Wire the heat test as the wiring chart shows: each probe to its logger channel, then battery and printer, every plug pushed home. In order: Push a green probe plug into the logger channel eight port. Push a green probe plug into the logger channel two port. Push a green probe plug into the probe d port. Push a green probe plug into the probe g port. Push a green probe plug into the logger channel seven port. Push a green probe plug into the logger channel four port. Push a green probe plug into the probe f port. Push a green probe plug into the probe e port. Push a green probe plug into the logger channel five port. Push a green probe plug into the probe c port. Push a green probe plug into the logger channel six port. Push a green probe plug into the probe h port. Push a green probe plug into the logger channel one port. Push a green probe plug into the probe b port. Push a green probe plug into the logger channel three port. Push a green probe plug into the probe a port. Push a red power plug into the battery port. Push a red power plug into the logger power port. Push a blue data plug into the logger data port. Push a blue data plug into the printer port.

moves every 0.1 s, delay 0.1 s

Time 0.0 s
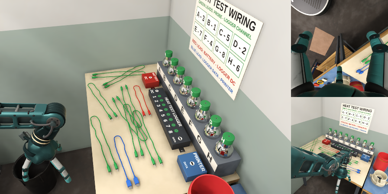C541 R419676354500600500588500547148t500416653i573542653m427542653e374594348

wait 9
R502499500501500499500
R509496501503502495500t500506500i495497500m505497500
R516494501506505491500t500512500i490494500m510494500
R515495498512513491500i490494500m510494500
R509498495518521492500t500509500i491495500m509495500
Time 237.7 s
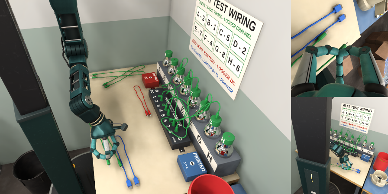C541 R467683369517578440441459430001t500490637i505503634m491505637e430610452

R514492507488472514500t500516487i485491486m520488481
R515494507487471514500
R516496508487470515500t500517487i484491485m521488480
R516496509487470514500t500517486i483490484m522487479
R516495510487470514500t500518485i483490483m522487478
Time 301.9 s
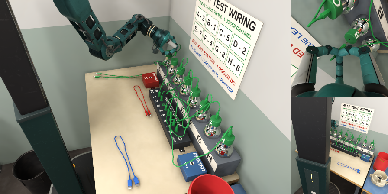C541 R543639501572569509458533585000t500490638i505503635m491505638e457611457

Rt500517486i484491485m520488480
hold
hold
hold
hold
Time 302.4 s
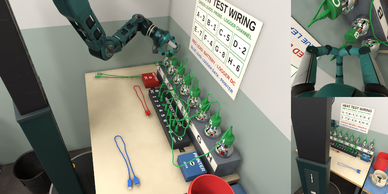C541 R543639501572569509458533585000t500490638i505503635m491505638e457611457

hold
R500502500500500498500
R500505501499500496500
R500506501
R500506500500501498500
R500508499
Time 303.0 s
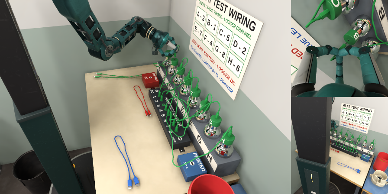C541 R543641501575566508460535585000t500490638i505503635m491505638e456612457

R500509500500500500500
R500506500
Rt500518485i483490483m522488478
Rt500520483i481489480m524486475
Rt500521481i479488477m525485472
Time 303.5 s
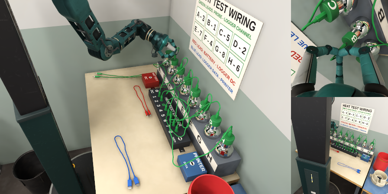C541 R543643501575565508460535585000t500490638i505503635m491505638e456612457

Rt500522480i478487476m526485470
R500506500
R500510500
R501512500
R500514500
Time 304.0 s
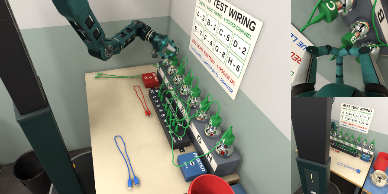C541 R543645501576565508461535585000t500490638i505503634m491505638e456612457

R500513500
hold
R500505500
R500501500
R500499500
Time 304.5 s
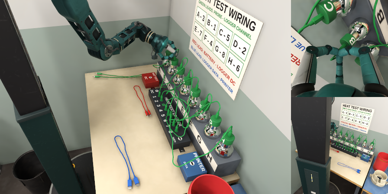C541 R543645501576565508460535585000t500490638i505503634m491505638e456612457

R500497500
R500496500t500521482i479488478m525486473
Rt500518485i483490483m522488478
Rt500520483i480489480m524486475
Rt500522481i478488477m526485472
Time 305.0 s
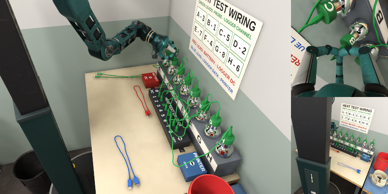C541 R543645501575566508460535585000t500491638i505503635m491505638e456612457

Rt500522480i477487476m526485470
Ri477487475
Rt500523479m527485469
hold
hold
hold
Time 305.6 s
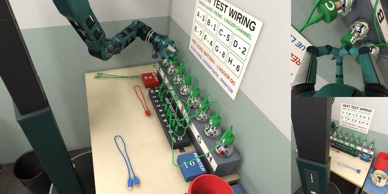C541 R543645501575566508460535585000t500491638i505503635m492505639e456612457

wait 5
Rt500520482i479488477m524486472
R499500499t500509490i491495489m513492485
Rt500496497i505503499m498501496
Rt500491499i511506501m493504498
Rt500490500m492505499
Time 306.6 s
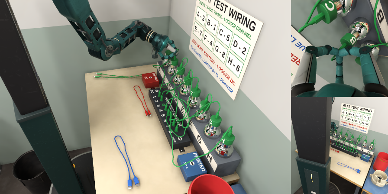C541 R543644501575565508460535585010t500486636i510506635m489507635e456612457

hold
R500501500t500498500m497502501
hold
hold
R500499500
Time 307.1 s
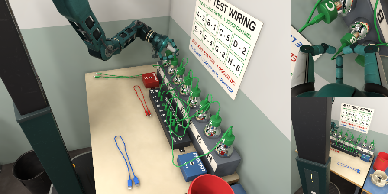C541 R543645501575566508460535585020t500481636i515509636m484509637e456612457

hold
hold
R495495500
R485486500500499501500
R474485502499498503500
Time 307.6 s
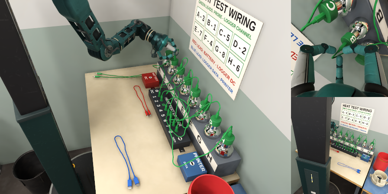C541 R540642501575566508459535584020t500482636i516509636m484509637e454612456

R464492506498497507500
R457503508498496510500
R454512510497494513500
R454519510496493515500
R455522509495492515500
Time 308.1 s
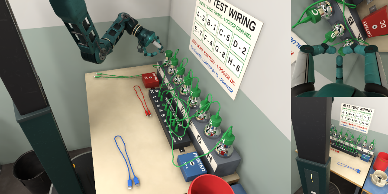C541 R515646506557581511444529577020t500482636i516509636m484509637e447614453

R455524507495491516500
R455524506495491516500
R457523505495490517500
R458523504495489518500
R460524505497488519500
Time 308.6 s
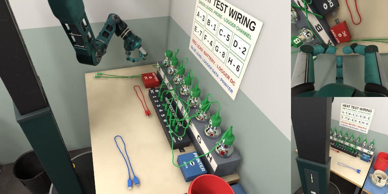C541 R492658508531594510426518564020t500482636i516509636m484509637e443616451

R463524506498488520500
R465523508499487522500
R467522510499487523500
R467522511498487523500
R467521511497487521500
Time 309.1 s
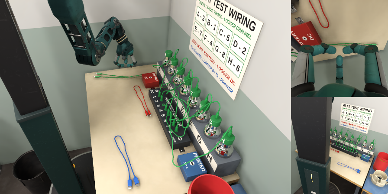C541 R472671513490599509411487544020t500482636i516509636m484509637e444615452

R465519513497487520500
R462516516498487519500
R460513518501487518500
R458510520504488517500
R458508521506489517500
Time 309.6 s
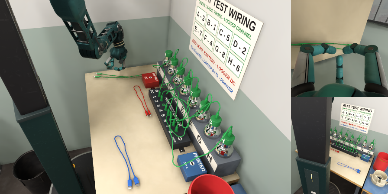C541 R450679521455589501413456523020t500482636i516509636m484509637e445612461

R458508521507490516500
R460509520507492515500
R465510517507494513500
R473513513506497510500
R482517508504498507500
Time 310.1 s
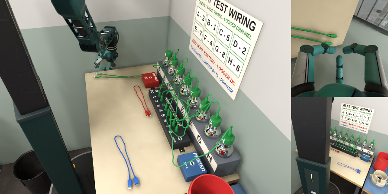C541 R429684530434575502425434505020t500482636i516509636m484509637e444609468

R490515504503499504500
R496507501
hold
hold
hold
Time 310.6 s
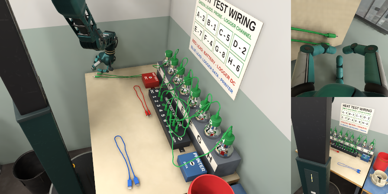C541 R426688531431572503428431503020t500482636i516509636m484509637e444607470

R501509500
R502516499
R502515499
R501511500
R502506498
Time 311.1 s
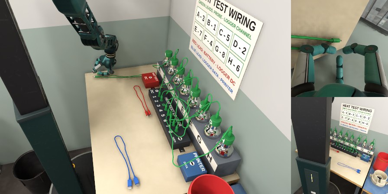C541 R427694531431572503428431503020t500482636i516509636m484509637e445605475

R503502494
R507500487
R510499482
R511500480
R511500480
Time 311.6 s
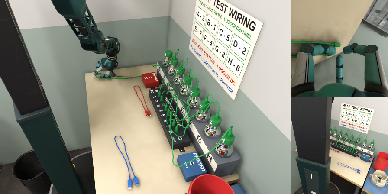C541 R431694524431572503428431503020t500482636i516509636m484509637e445610466

R512500480
R511500480
R511501481
R511501480
R512500480
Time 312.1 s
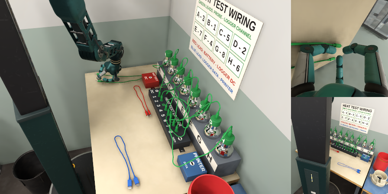C541 R438694513431572503428431503020t500482636i516509636m484509637e445614455

R511497481
R506486489
R502475496
R500480500
hold
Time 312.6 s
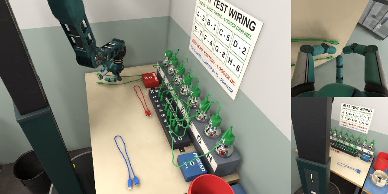C541 R440687508431573504427431503020t500482636i516509636m484509637e444616447

hold
hold
hold
hold
R501489500497504501500
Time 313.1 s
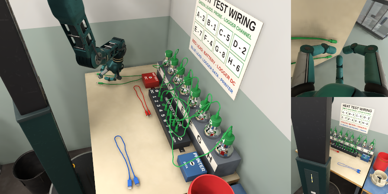C541 R440687509431572503428431503020t500482636i516509636m484509637e444616447

R503480501493510502500
R505482503488518502500
R507489504484524503500
R507496504481530502500
R507502504480532499500
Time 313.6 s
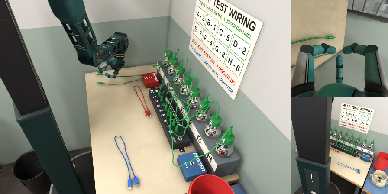C541 R443680510431572512439434544020t500482636i516509636m484509637e446615451

R505507503480533498500
R503510502480531497500
R499513499479527498500
R496515498481521499500
R494517496485514499500
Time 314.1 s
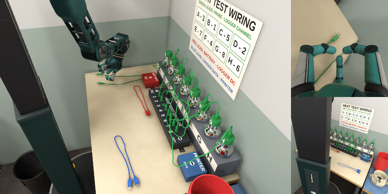C541 R444686511443580517473462588020t500482636i516509636m484509637e448613458

R493518495489508500500
R495511497
hold
R500500500
hold
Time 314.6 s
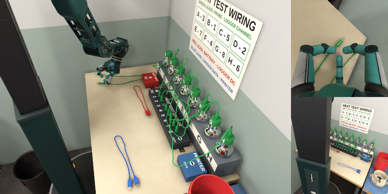C541 R442691509444582513479471593020t500482636i516509636m484509637e449611462

R499501500
R495505501500498500500
R491509502500496500500
R489511502500495500500
R489511502500495500500
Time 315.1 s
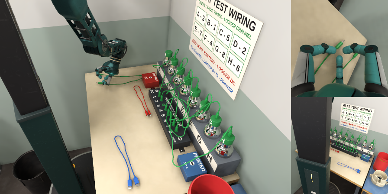C541 R438695510443582510474471592020t500482636i516509636m484509637e449610465

R493511502500497500500
R498511500
R500509500
R501507500
hold
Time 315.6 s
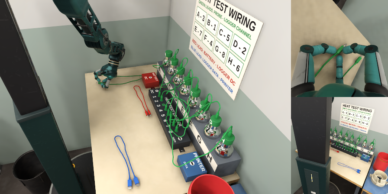C541 R437699510443582509472471591020t500482636i516509636m484509636e450606471

hold
hold
Rt500505500i496498500m504498500
hold
Ri496498500
